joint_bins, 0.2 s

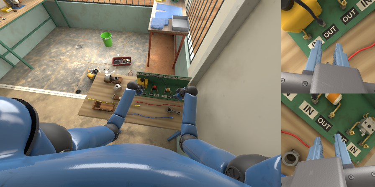R joints 6 12 87 12 -77 -59, 596 -223 105, 39 17 -91, 76 -62 21, 26. L joints -13 12 86 6 -71 -40, 594 79 104, 42 -19 -89, -74 -63 -22, 26. Torso joints 777. Base. Camera 98 10 888, 51 7 -85, 14 -99 0

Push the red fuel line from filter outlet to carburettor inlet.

125 133 130 108 109 116 70 121 135 128 113 103 120 70 128 128 128 128
